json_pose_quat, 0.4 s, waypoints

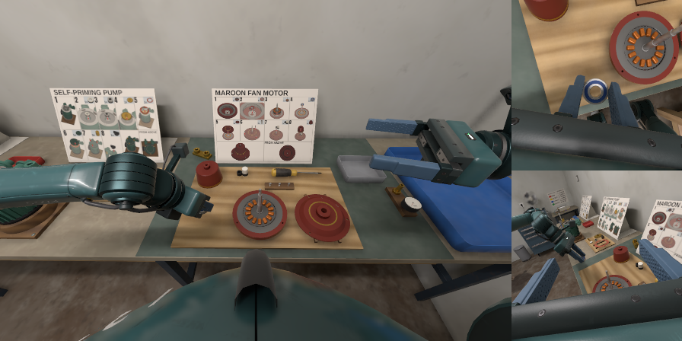R 362 -203 1159, 37 93 -9, 93 -37 -3, 110. L 372 135 963, 42 -21 -88, -45 -89 0, 33. Base. Head 0 45. Camera 111 0 1337, 71 0 -70, 0 -100 0
{"right": {"position": [0.362, -0.203, 1.159], "rotation": [0.386, -0.618, -0.406, -0.551], "gripper": 0.110}, "left": {"position": [0.372, 0.135, 0.963], "rotation": [0.056, 0.945, -0.223, 0.234], "gripper": 0.033}, "base": [0.000, 0.000, 0.000], "head": [0.001, 0.779]}

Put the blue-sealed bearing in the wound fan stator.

{"right": {"position": [0.362, -0.204, 1.159]}, "left": {"position": [0.401, 0.055, 0.998], "rotation": [0.062, 0.936, -0.255, 0.234], "gripper": 0.023}}
